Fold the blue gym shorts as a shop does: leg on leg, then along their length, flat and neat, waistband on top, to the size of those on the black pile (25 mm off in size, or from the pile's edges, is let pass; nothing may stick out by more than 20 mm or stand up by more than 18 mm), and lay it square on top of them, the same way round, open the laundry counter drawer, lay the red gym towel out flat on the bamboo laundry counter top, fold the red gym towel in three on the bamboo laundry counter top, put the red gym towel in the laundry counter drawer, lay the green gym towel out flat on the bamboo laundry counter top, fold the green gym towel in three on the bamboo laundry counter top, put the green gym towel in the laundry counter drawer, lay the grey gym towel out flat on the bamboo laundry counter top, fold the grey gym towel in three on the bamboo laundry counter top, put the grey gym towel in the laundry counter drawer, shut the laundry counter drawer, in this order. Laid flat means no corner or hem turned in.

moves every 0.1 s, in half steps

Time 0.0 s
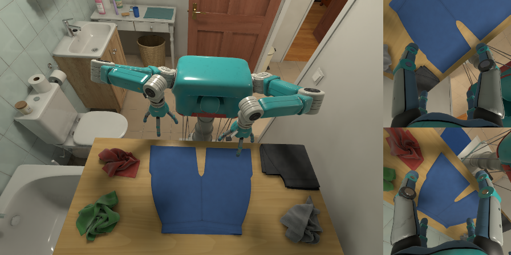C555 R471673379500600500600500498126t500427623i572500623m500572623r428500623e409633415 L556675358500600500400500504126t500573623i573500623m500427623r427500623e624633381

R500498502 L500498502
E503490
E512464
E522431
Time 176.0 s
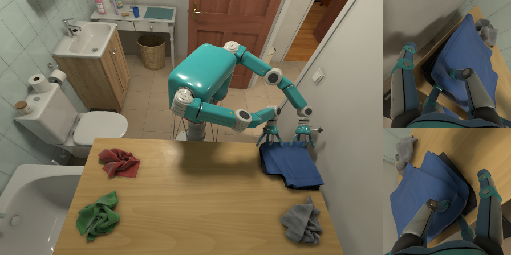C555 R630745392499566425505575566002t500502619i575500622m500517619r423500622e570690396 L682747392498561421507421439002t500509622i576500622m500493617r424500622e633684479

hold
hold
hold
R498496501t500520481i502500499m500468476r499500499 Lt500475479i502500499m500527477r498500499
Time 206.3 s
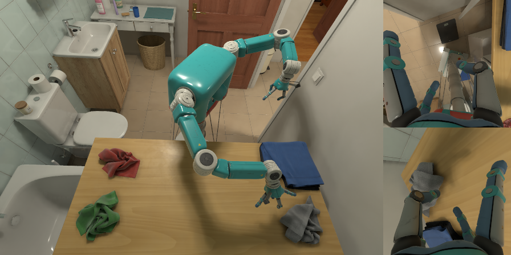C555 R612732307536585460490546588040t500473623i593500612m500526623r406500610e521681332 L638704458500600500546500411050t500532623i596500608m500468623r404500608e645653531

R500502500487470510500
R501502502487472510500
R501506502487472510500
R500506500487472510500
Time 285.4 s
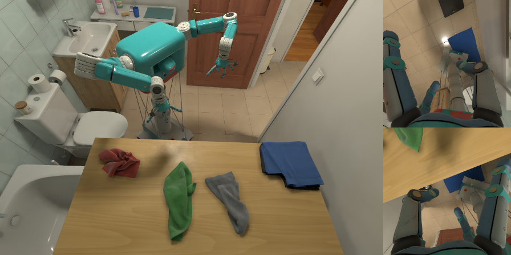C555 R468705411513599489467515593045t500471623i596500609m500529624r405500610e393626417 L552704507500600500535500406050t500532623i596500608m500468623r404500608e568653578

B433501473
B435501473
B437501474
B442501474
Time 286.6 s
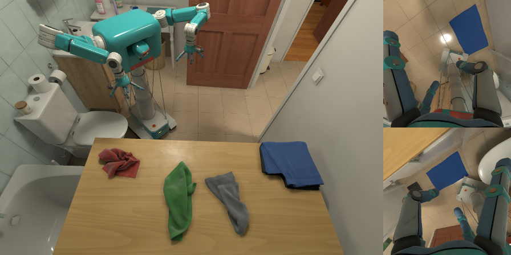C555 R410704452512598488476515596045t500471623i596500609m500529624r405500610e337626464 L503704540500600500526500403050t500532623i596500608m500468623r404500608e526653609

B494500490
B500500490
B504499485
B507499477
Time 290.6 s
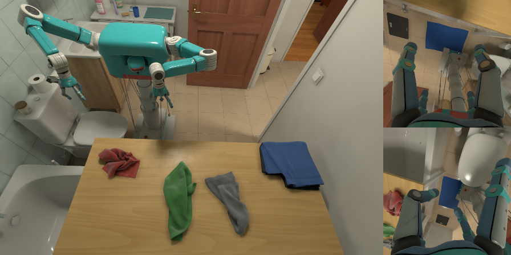C555 R335704446499599483553515584045t500471623i596500609m500529624r405500610e293626508 L462704439500600500448500415126t500571624i574500623m500429624r426500623e528653470

hold
hold
L499500502499500502500
L495508503500502506500
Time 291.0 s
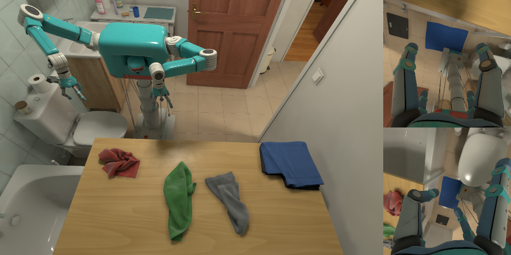C555 R335704446499599483553515584045t500471623i596500609m500529624r405500610e293626508 L462704439500600500448500415126t500573623i573500623m500428623r427500623e528653470

L491516502503504511500
L489522501504506516500e511512505
L487528503503506519500e514512508
L482534503502506523500e518518509
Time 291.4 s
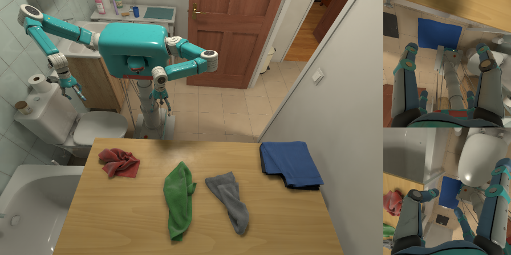C555 R335705446499599483553515584045t500471623i596500609m500529624r405500610e293626508 L459710439489599502445496417126t500573623i573500623m500428623r427500623e530656471

L481538503503506528500e520526510
L479542502501506532500e521526512
L479544502498504535500e523530515
L479542500496504536500e526534518
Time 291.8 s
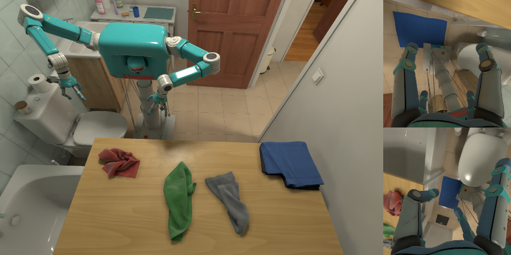C555 R335704446499599483553515584045t500471623i596500609m500529624r405500610e293626508 L454719439466594504444483419126t500573623i573500623m500428623r427500623e535661474

L480540498493502540500e526534520
L482540497491498541500e528532525
L489540495487494540500e528534527
L496536491483490539500e531534530
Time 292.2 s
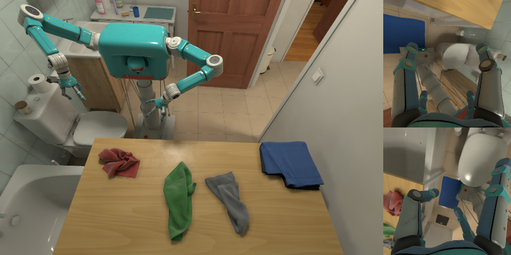C555 R335705446499599483553515584045t500471623i596500609m500529624r405500610e293627508 L450728438440580498453462420126t500573623i573500623m500428623r427500623e541669479

L503534488481486538500e528534533
L513532485478480535500e531532538
L526532482473476530500e528530539
L538532484472472525500e528526541
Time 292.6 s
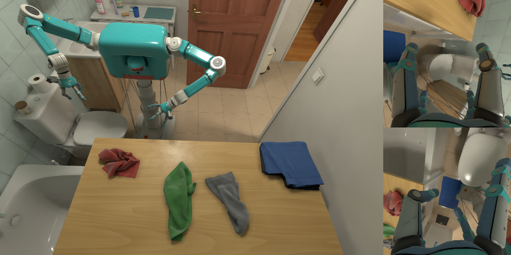C555 R335705446499599483553515584045t500471623i596500609m500529624r405500610e293626508 L452736434423560477476440424126t500573623i573500623m500428623r427500623e547676487

L549528483471468521500e527522543
L560528486469464514500e525524544
L571528491469462506500e523518544
L582528496471462500500e520510541
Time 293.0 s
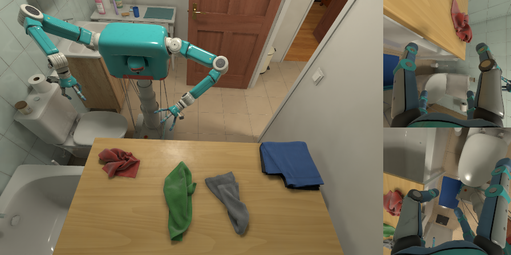C555 R335704446499599483553515584045t500471623i596500609m500529624r405500610e293626508 L465742430428543445503423437126t500573623i573500623m500428623r427500623e553680496

L587526500472462496500e518510540
L592524507474460490500
L595524516477460485500
L594520520480462484500
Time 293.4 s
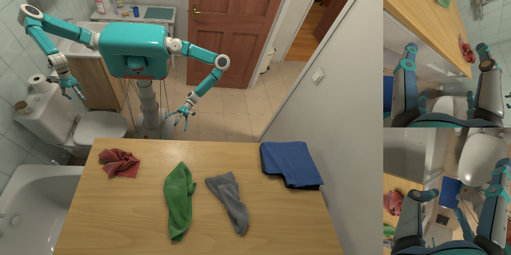C555 R335704446499599483553515584045t500471623i596500609m500529624r405500610e293626508 L486748431451533420513411455126t500573623i573500623m500428623r427500623e556681505

L590516526483466481500
L585512530485468479500
L578510532489470480500
L570508532491474481500
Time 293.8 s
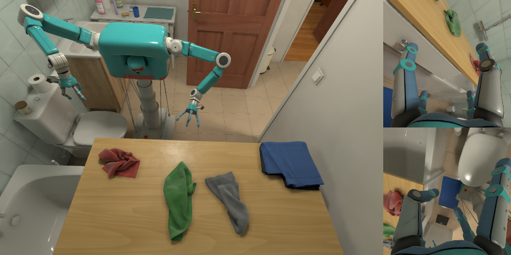C555 R335704446499599483553515584045t500471623i596500609m500529624r405500610e293626508 L505752437477529407509406468126t500573623i573500623m500428623r427500623e558681512

L562504530493478481500
L551502527494482484500
L537500523495486488500
L527498516496490491500
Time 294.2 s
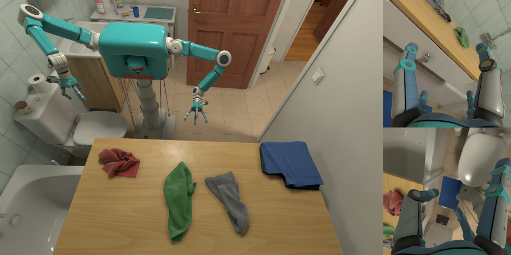C555 R335704446499599483553515584045t500471623i596500609m500529624r405500610e293626508 L517753442494526404501404473126t500573623i573500623m500428623r427500623e559681516

L516498511498494493500
hold
L501498502500498500500
hold
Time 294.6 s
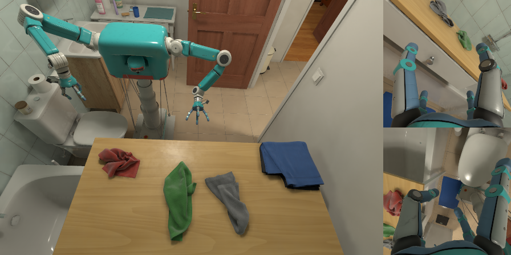C555 R335704446499599483553515584045t500471623i596500609m500529624r405500610e293626508 L519753444498526403499403474126t500573623i573500623m500428623r427500623e560681516

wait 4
L498498499
hold
hold
hold
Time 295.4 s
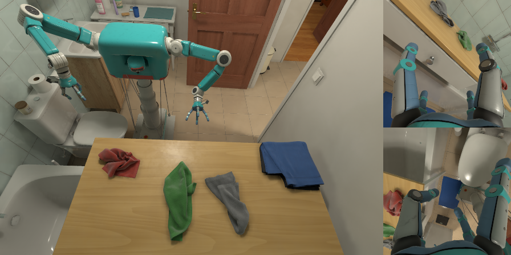C555 R335704446499599483553515584045t500471623i596500609m500529624r405500610e293626508 L519753443498526403499403474126t500573623i573500623m500428623r427500623e560681516

L502504499t500492500i493500500m500507500r507500500
L505512497498500501500t500487500i487500500m500512500r513500500
L503518497t500488500m500512500
L504518495496500499500t500491500i489500500m500511500r511500500
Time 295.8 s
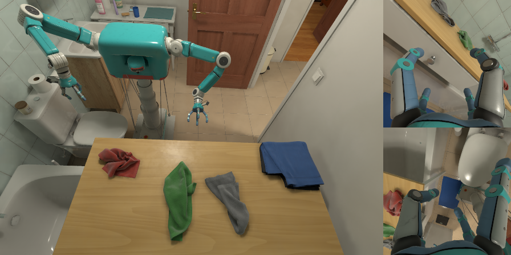C555 R335704446499599483553515584045t500471623i596500609m500529624r405500610e293626508 L520756443497525403500403475107t500560623i561500623m500439623r439500623e559684516

L506518493t500494500i489500500m500511500r511500500
L506520493496502501500t500495500i488500500m500511500r511500500
L504520493t500495500i489500500m500511500r511500500
L505522491496500501500t500494500i489500500m500511500r511500500
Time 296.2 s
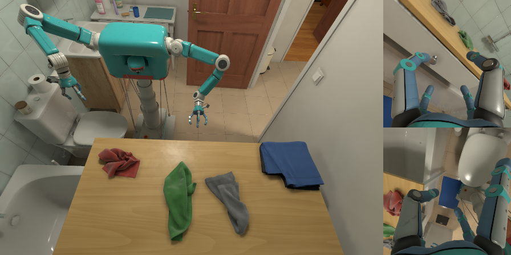C555 R335704446499599483553515584045t500471623i596500609m500529624r405500610e293626508 L521761441497522402500402478088t500554623i548500623m500452623r451500623e558688514

L505522489t500493500i488500500m500511500r511500500
L505522489496500499500t500492500i490500500m500510500r511500500
L505522489496500499500t500491500i495500500m500505500r505500500
L503522488496500501500t500492500i496500500m500504500r504500500
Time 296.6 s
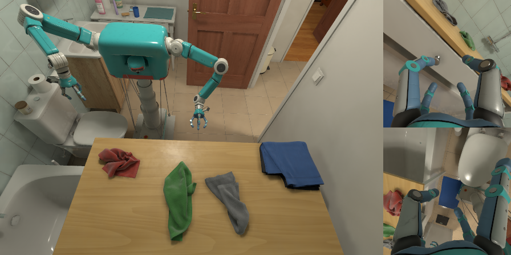C555 R335704446499599483553515584045t500471623i596500609m500529624r405500610e293626508 L522766438497519402499402481069t500544623i539500623m500461624r461500623e557694513

L502520486496500501500t500500499m500503500r503500500
L504520487496500501500t500490498i482500495m500518495r518500495e490522485
L504520487496500501500t500496500i499500500m500501500r501500500
L502518484496500499500
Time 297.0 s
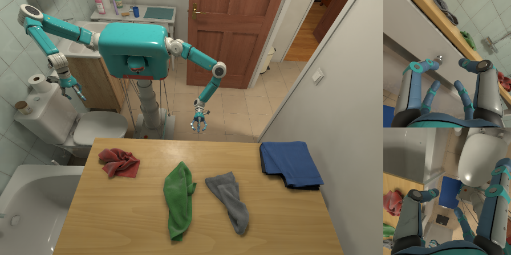C555 R335704446499599483553515584045t500471623i596500609m500529624r405500610e293626508 L523771435497515401500401485054t500537622i530500622m500470622r469500622e554699510

L502518484496500499500t500500501
L502518484
L502516484498500501500i502500500m500498500
L500514484
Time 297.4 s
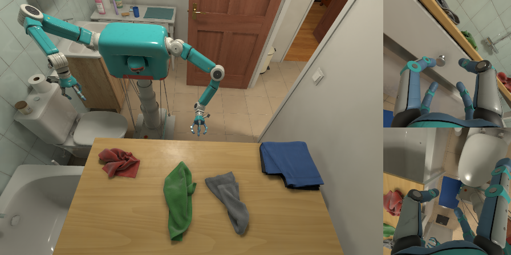C555 R335704446499599483553515584045t500471623i596500609m500529624r405500610e293626508 L523775431496513401500401487060t500537623i536500623m500464623r464500623e552704508

L501512482498500499500
L501510482498500499500
L500510484498500499500
L500510484498500499500
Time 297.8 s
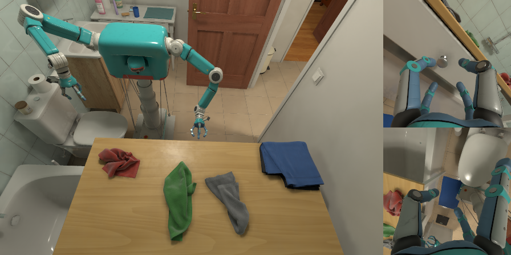C555 R335704446499599483553515584045t500471623i596500609m500529624r405500610e293626508 L523778427496512401500401488061t500537623i537500623m500463623r464500623e550708506

L500508485
L499506487498500501500
L502502492
hold
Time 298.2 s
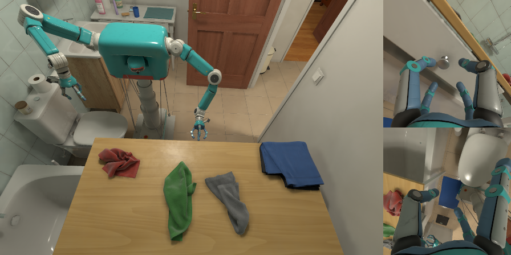C555 R335704446499599483553515584045t500471623i596500609m500529624r405500610e293626508 L523780424496510401500401490061t500537623i537500623m500463623r464500623e548710505

hold
hold
L500498500t500495500i495500500m500505500r505500500
L502500494
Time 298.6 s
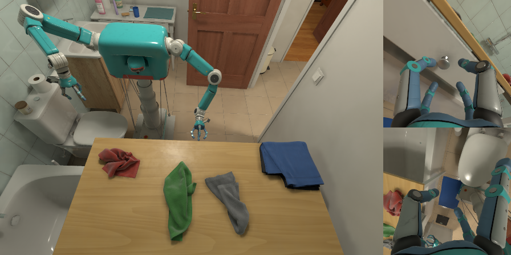C555 R335704446499599483553515584045t500471623i596500609m500529624r405500610e293626508 L524780424496510401500401490057t500535623i535500623m500465623r465500623e548710505

L501502490498500499500t500499500i498500500m500502500r502500500
L501502490t500488496i482500494m500518494r518500494
L503500490498498499500t500499500i499500500m500501500r501500500
L503500490498498499500
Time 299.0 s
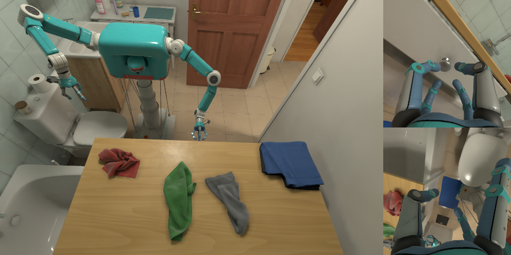C555 R335704446499599483553515584045t500471623i596500609m500529624r405500610e293626508 L524781422497509400500400491041t500528622i526500622m500474622r474500622e547712504

L500502492496500499500m500493502
L501502490
L503500490
L501498490498500499500
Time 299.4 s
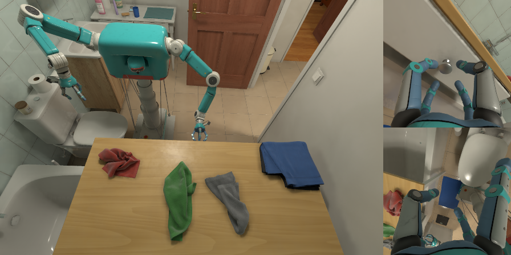C555 R335704446499599483553515584045t500471623i596500609m500529624r405500610e293626508 L524781419497507400499400493050t500532623i532500623m500468623r469500623e545713503

L500500492
L501500490498498501500
L501498490498498501500
L501498490498500499500
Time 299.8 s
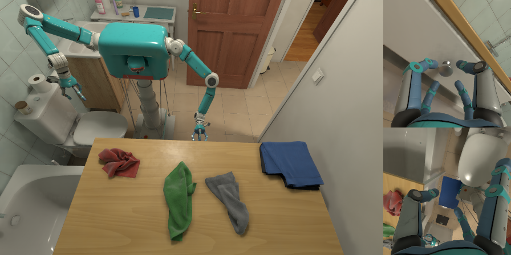C555 R335704446499599483553515584045t500471623i596500609m500529624r405500610e293626508 L524782417498506400500400494050t500532623i532500623m500468623r469500623e544715502

L501500490
L499500489
L501498490
L501496490
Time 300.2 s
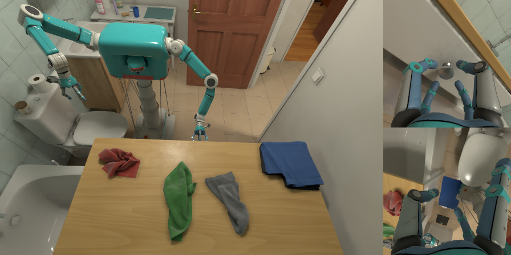C555 R335704446499599483553515584045t500471623i596500609m500529624r405500610e293626508 L524782414497505400499400495050t500532623i532500623m500468623r469500623e542716500

L501498490
L501498490
L501498490
L499498489
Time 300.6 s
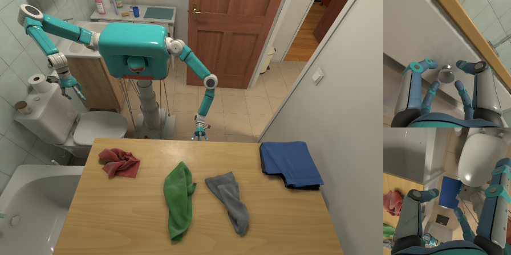C555 R335704446499599483553515584045t500471623i596500609m500529624r405500610e293626508 L525782412497505400499400495050t500532623i532500623m500468623r469500623e542716499

L499498489
L501498490
L500498492
hold
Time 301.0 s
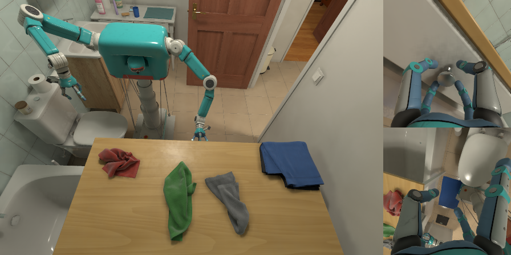C555 R335704446499599483553515584045t500471623i596500609m500529624r405500610e293626508 L524782410497505400499400495050t500532623i532500623m500468623r469500623e540717498

hold
Lt500498500i498500500m500501500r502500500
Lt500495500i495500500m500505500r505500500
hold
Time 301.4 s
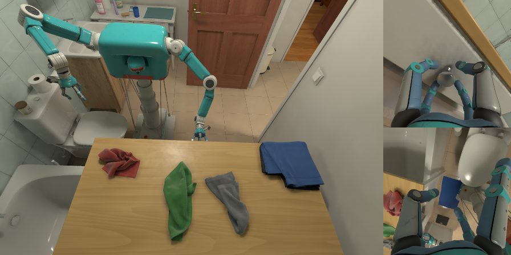C555 R335704446499599483553515584045t500471623i596500609m500529624r405500610e293626508 L524782410497505400499400495045t500529623i529500623m500470623r471500623e540717498

Lt500495500i495500500m500505500r506500500
Lt500495500i495500500m500505500r506500500
Lt500495500i495500500m500505500r506500500
Lt500495500i495500500m500505500r506500500
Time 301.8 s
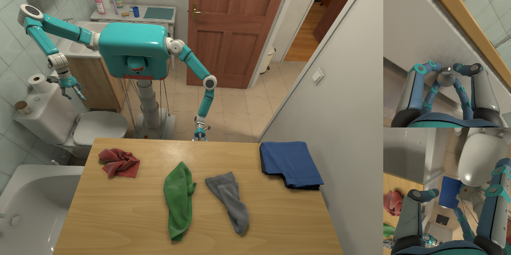C555 R335704446499599483553515584045t500471623i596500609m500529624r405500610e293626508 L524783410497506400499400495034t500523623i524500623m500475623r477500623e540717498

Lt500495500i495500500m500505500r506500500
L500496500t500495500i495500500m500500499r503500500
Lt500495500i495500500m500499499r501500499
Lt500495500i494500500r500500499
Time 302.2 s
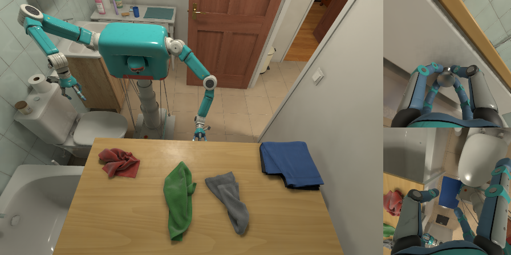C555 R335704446499599483553515584045t500471623i596500609m500529624r405500610e293626508 L524782410497505400499400495029t500517623i519500624m500475623r479500624e540717498

Lt500495500i494500500
Lt500498499i497500498m500503499r504500498
Lt500489493i483500490m500519492r520500490
Lt500480486i471500479m500532482r533500479
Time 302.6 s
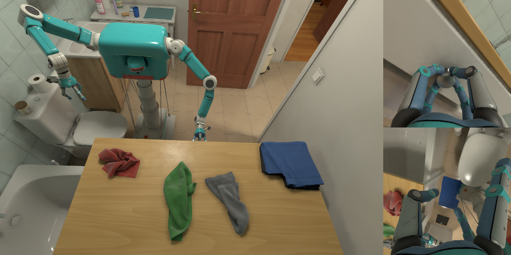C555 R335704446499599483553515584045t500471623i596500609m500529624r405500610e293626508 L525782409498505400499400495021t500513621i514500622m500478622r483500622e540717498

Lt500476483i466500473m500537476r536500474
Lt500481487i473500479m500531479r529500479
Lt500485489i477500482r526500481
hold
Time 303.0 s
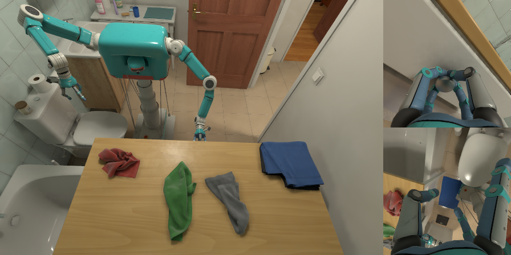C555 R335705446499599483553515584045t500471623i596500609m500529624r405500610e293626508 L525782408498505400499400495010t500507618i508500618m500484620r489500619e540717497

hold
hold
hold
hold
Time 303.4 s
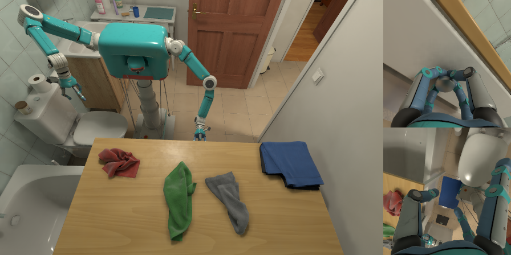C555 R335705446499599483553515584045t500471623i596500609m500529624r405500610e293626508 L525782408497505400499400495010t500507618i508500618m500484620r489500619e540717497

hold
hold
hold
Lt500485490i477499483m499529479
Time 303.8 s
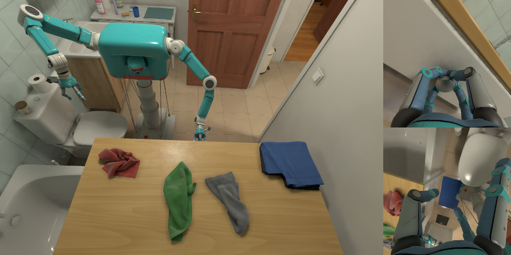C555 R335705446499599483553515584045t500471623i596500609m500529624r405500610e293626508 L525782408497505400499400495010t500507618i508500618m500484620r489500619e540717497

hold
hold
hold
L499502518t500484488i475500480m500528481r526500480
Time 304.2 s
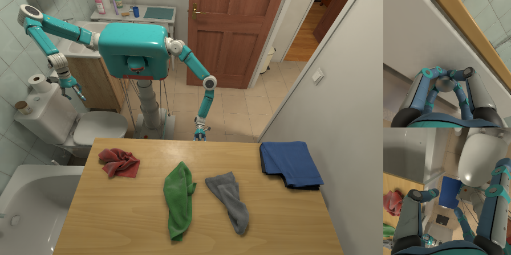C555 R335705446499599483553515584045t500471623i596500609m500529624r405500610e293626508 L525782408498505400499400495010t500507619i508500619m500484620r489500619e540717497

L499502525
L499502533
L501504542
L501504548
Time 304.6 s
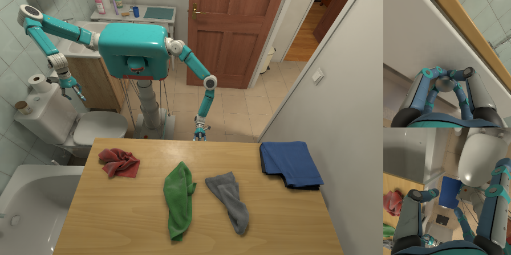C555 R335705446499599483553515584045t500471623i596500609m500529624r405500610e293626508 L525782411498505400499400495010t500507619i507500619m500483620r489500619e541716498

L500504550
L500504544
L500504537
L500504535
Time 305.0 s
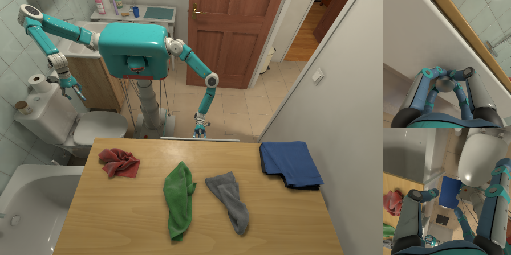C555 R335705446499599483553515584045t500471623i596500609m500529624r405500610e293626508 L525782418498505400499400495010t500507619i507500619m500484620r489500619e544715502

L501504540
L501504540
L501504540
L501504540
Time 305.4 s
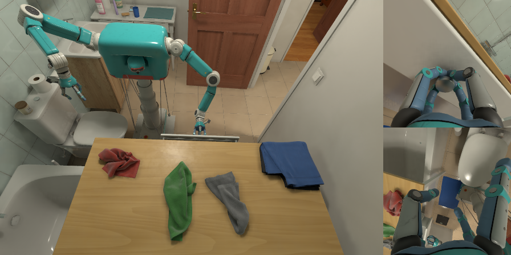C555 R334704446499599483553515584045t500471623i596500609m500529624r405500610e293626508 L525782425498505400500400495010t500507619i507500619m500484620r489500619e546715505

L501504542
L500504544
L502504544
L501504542
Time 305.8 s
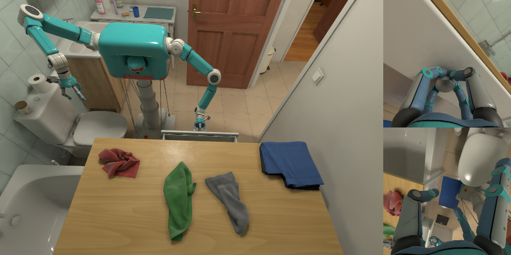C555 R334704446499599483553515584045t500471623i596500609m500529624r405500610e293626508 L525782432498505400500400495010t500507619i507500619m500484620r489500619e548714509

L501504542
L503504542
L503504542
L501504542
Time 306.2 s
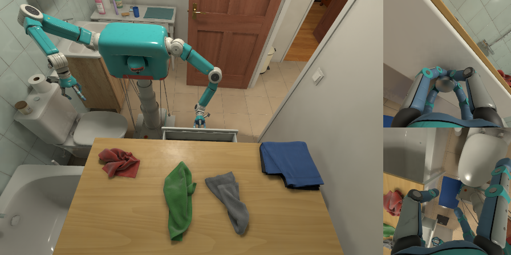C555 R334704446499599483553515584045t500471623i596500609m500529624r405500610e293626508 L525782439498505400500400495010t500507619i507500619m500484620r489500619e550713513

L501504542
L501504540
L501504540
L502504538
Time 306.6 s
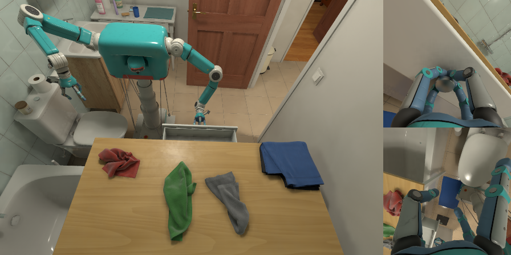C555 R334704446499599483553515584045t500471623i596500609m500529624r405500610e293626508 L525782446498505400499400495010t500507619i507500619m500484620r489500619e551712516

L502504536
L503504534
L503504534
L503504532
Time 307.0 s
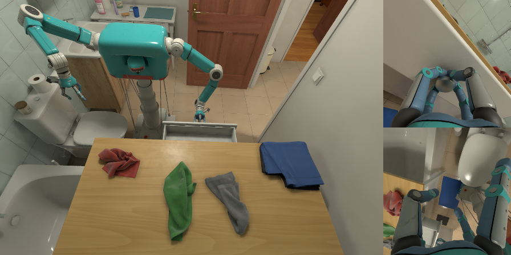C555 R334704446499599483553515584045t500471623i596500609m500529624r405500610e293626508 L525782451497505400500400495010t500507619i507500619m500484620r489500619e552712518

L502504530
L503504526
hold
L503504511
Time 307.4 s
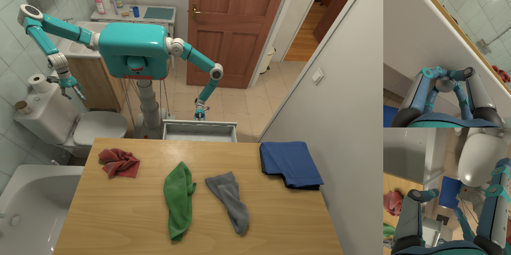C555 R334704446499599483553515584045t500471623i596500609m500529624r405500610e293626508 L525782454497505400500400495010t500507619i507500619m500484620r489500619e552712520

L502504509
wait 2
L503504513
L503504519
L502504521
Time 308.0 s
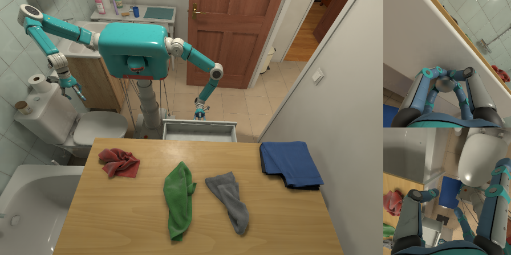C555 R334704446499599483553515584045t500471623i596500609m500529624r405500610e293626508 L525782456498505400500400495010t500507619i507500619m500484620r489500619e552712521

L503504519
L503504519
L502504521
L502504521
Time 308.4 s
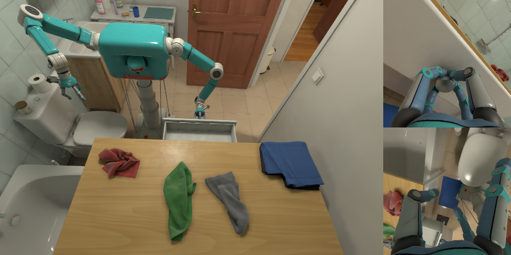C555 R334704446499599483553515584045t500471623i596500609m500529624r405500610e293626508 L526782458497505400500400495010t500507619i507500619m500484620r489500619e553712522

L503504519
L503504519
L503504519
L502504521
